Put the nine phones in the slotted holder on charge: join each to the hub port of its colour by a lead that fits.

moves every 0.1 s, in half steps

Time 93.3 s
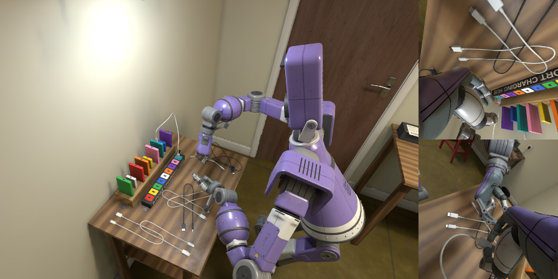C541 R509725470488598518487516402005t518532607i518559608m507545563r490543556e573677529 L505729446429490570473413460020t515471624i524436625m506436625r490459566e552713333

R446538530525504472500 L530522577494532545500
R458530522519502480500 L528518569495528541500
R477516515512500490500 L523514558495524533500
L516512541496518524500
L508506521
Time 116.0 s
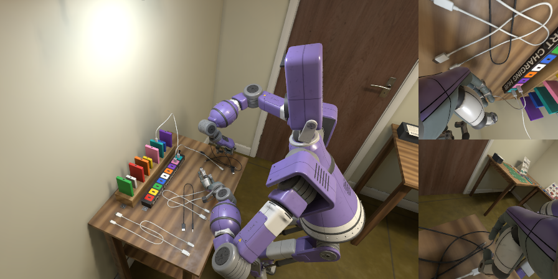C541 R542739494504600501599496517011t517529606i517565608m506543574r490540566e570668528 L511732455455475586498404471019t515470624i524436625m506436625r490459566e534702338

R503504474500438500500e470476473 L482496482508516529500
R503504472500438500500e466468468 L489498489505510517500
R505510472500438500500e468474467
R505526472500442500500e469496465
R503546472500448500500 L501500502500500500500
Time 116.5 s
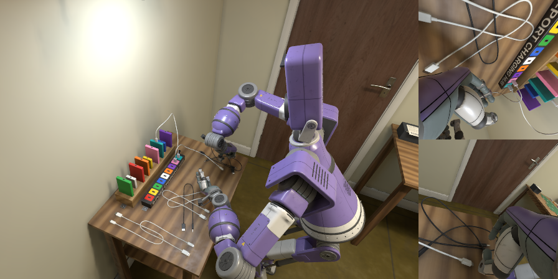C541 R543743487503600502576496565011t517529606i517565608m506543574r490540566e562663520 L509731453464468588506405468019t515470624i524436625m506436625r490459566e537702334

R504556476500458500500
R501550483500472500500 L500500500
R502532491500486500500
hold
hold
hold
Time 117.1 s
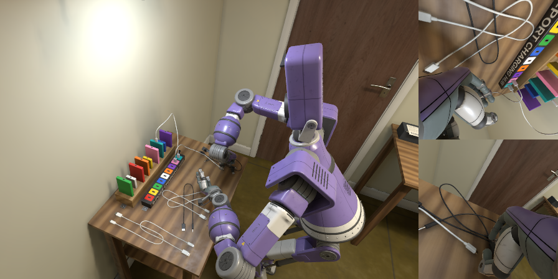C541 R543751484503600503563496577011t517529606i517565608m506543574r490540566e559668515 L509731453464468588506405469019t515470624i524436625m506436625r490459566e537702334

R497514503
R491528507
R490538509
R491538511
R494534508
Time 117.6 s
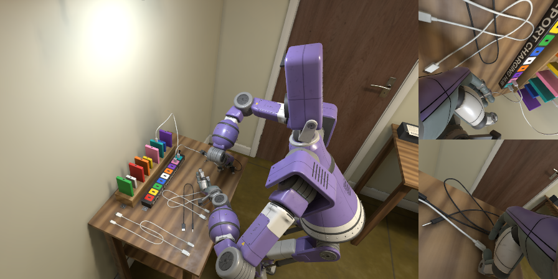C541 R541759486503600503563496577011t517529606i517565608m506543574r490540566e559672514 L509731453464468588506405469019t515470624i524436625m506436625r490459566e537702334

R497524503
R498518501
R500516500
R500510500
hold
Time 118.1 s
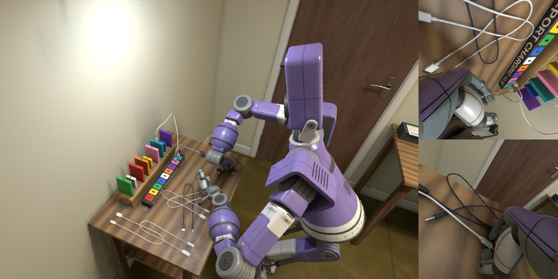C541 R541763486503600503563496577011t517529606i517565608m506543574r490540566e559676513 L509731453464468588506405468019t515470624i524436625m506436625r490459566e537702334

hold
Rt500502500i500497500
Rt500505500i500495500
hold
Ri500495500
Ri500495500
R500504500i501495500
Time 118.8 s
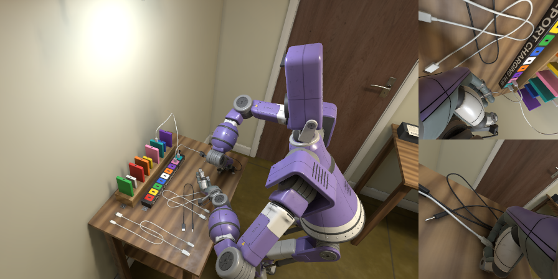C541 R541762486503600503563496577004t517533606i518560608m506543574r490540566e559676513 L509731453464468588506405469019t515470624i524436625m506436625r490459566e537702334

R500506500t500500499i500498499
R500508500t501503498i501497498m500500497r500500497
Rt501506497i501495497
Rm500500497r500500497
Rt501506498i501493498m500500497r500500497
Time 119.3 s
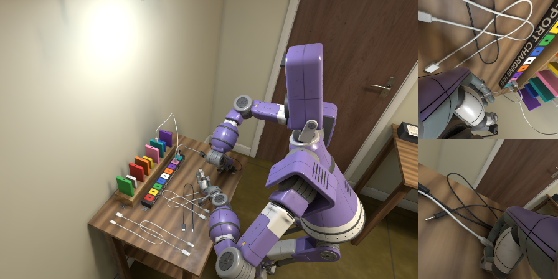C541 R541763486502600503563496577002t518534605i519558607m506544571r490540563e559676513 L509731453464468588506405468019t515470624i524436625m506436625r490459566e537702334

Rt501506498m500500497
R500504500498500501500m500500497r500500497
hold
Rt501507497i501493497m500500497r500501497
R499504498500500500500t501509496i501492496m500500497
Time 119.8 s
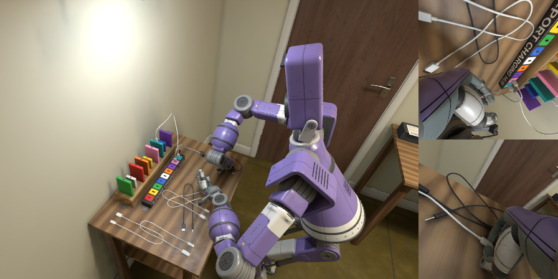C541 R541763486502600503563497577001t518534605i519557607m506544567r490541559e559676514 L509731453464468588506405468019t515470624i524436625m506436625r490459566e537702334

R499490498t501512494i502489494m500500497r500501498
R499474498i502488494m500501498r500501498
R496456499500506500500m500501498
R493446498500512500500t502513494r500501499
R486430496500526500500
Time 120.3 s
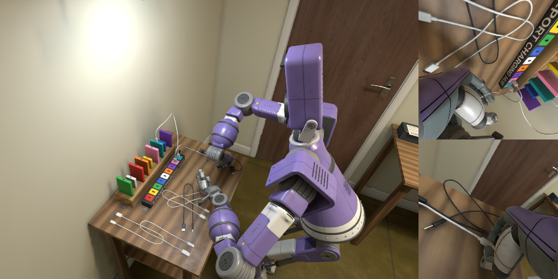C541 R541757486502600503565497576001t517535606i519557607m506545563r490542556e559672515 L509731453464468588506405468019t515470624i524436625m506436625r490459566e537702334

R477422494500540500500
R469438492500552500500e495474497
R462460492499560498500e491488490
R460480490499562498500e490502486
R459486489500564500500
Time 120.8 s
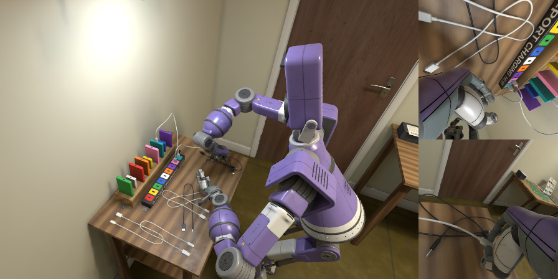C541 R533742484503600501592496538001t517535606i519557607m506545563r490543556e558667515 L509731453464468588506405469019t515470624i524436625m506436625r490459566e537702334

R460490490500562500500
R460492490501562502500
R462492490501562504500
R461490488504562505500e496500495
R461490488506564507500e499496498
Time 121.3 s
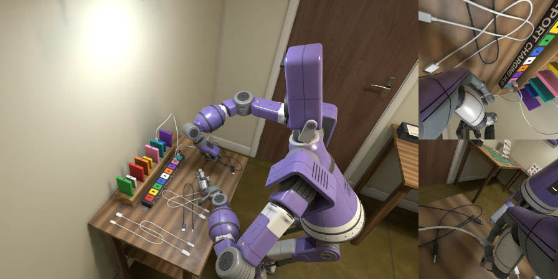C541 R522739481502600501599498483001t517535606i519557607m506545563r490543556e557670512 L509731453464468588506405469019t515470624i524436625m506436625r490459566e537702334

R461488488507562510500e501492504
R464488489510560512500e507490510
R464486489512560513500e505486511
R465486487514558515500
R463484486514560515500
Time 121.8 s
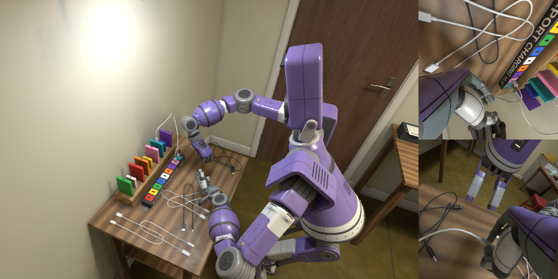C541 R513736478495599512576512436001t517535606i519557607m506545563r490543556e557667514 L509731453464468588506405469019t515470624i524436625m506436625r490459566e537702334

R463486487514560515500
R463486487514560515500
R465486487514558515500e502476506
R468486488514554513500e501474502 L501500502
R473488491511544509500e499476498 L506502513
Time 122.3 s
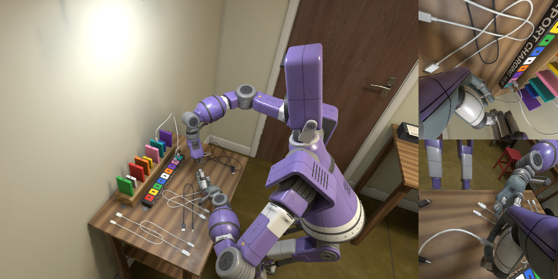C541 R504733475493596528533529410001t517535606i519557607m506545563r490543556e558662515 L509731453464468588506405469019t515470624i524436625m506436625r490459566e537702334

R479492493507532509500e497482497 L513502530
R489498497504516505500 L519506547
L524506556
R502500499500500500500 L523506552
L518504541
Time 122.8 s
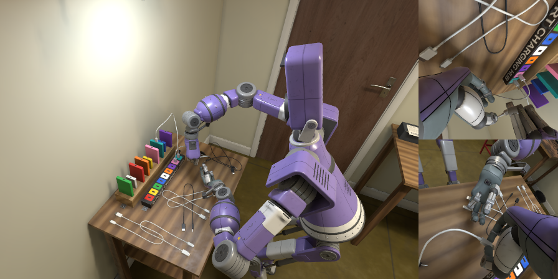C541 R501731475494595532518533407001t517535606i519557607m506545563r490543556e558659515 L514733464464468588506405468019t515470624i524436625m506436625r490459566e535708344

R500500500 L510502522
hold
L500500500502500499500
hold
Rt503513493i502489495r500501500
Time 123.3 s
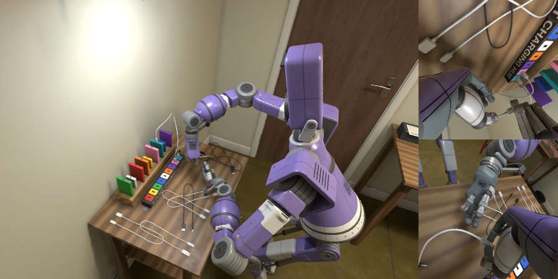C541 R501731475494595532518533407001t517535606i519557607m506545563r490543556e558660515 L515733467464468587506406468019t515470624i524436625m506436625r490459566e535710346

L499500502501500502500t500502500i500498500m500498500
L493502506508496506500
L489504511515494510500i500499500
L484506517522490512500
L479504521525488516500
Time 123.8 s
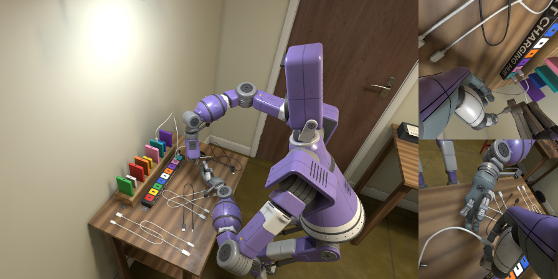C541 R501731475494595532518533407000t518535606i519557608m506545563r490543556e558660515 L513733469463458583513410460022t515472624i524435625m506434625r490459566e542717349

L474504520520490513500
L473498516512494507500
L471488514
L475488513t500497500i500502500m500502500
L484490509t500495500i500504500m500504500
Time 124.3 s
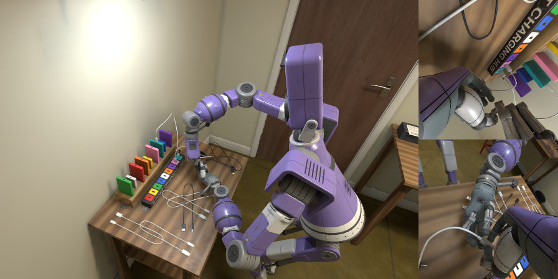C541 R501731475494595532518533407000t518535606i519557608m506545563r490543556e558660515 L506731473462447576521415451021t515472624i524435625m506435625r490459566e549725355

Lt500495500i500504500
Lt500495500i500505500m500504500
Lt500496500i500505500m500504500
Lt500501500i500505500m500504500
Lt500501500i500505500m500504500
